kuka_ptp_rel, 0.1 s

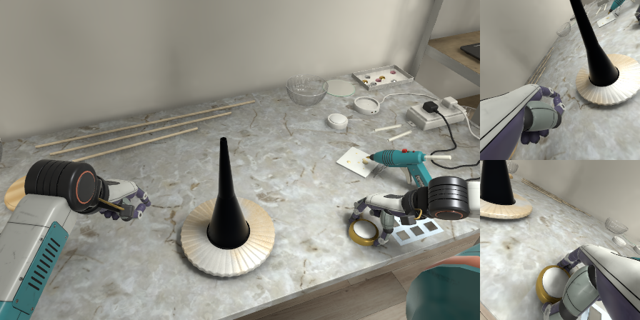R joints 76 71 -91 120 51 -40 59, 493 -206 18, -5 26 -97, 98 17 0, 64, tips 15 7 122, 24 88 123, 6 85 123, -8 28 64, -17 31 56. L joints 85 67 -69 96 88 -69 -2, 574 327 174, -8 5 -100, -86 50 9, 0, tips 33 -78 94, 29 -110 116, 5 -29 74, -8 -26 69, -19 -29 64. Torso joints 305. Camera 91 255 740, 70 -24 -67, -33 -94 -1

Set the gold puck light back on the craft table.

R: PTP_REL {A1 -0.04, A2 0.03, A3 0.00, A4 0.05, A5 -0.06, A6 0.01, A7 0.04}
R: GRIP(65.1)
R: SET_thumb({thumb_x 0.0, thumb_y -3.5, thumb_z 0.0})
R: SET_index({index_x 0.0, index_y 1.6, index_z 0.0})
R: SET_middle({middle_x 0.0, middle_y 2.0, middle_z 0.0})
R: SET_little({little_x -1.1, little_y 0.0, little_z -0.3})
L: GRIP(0.5)
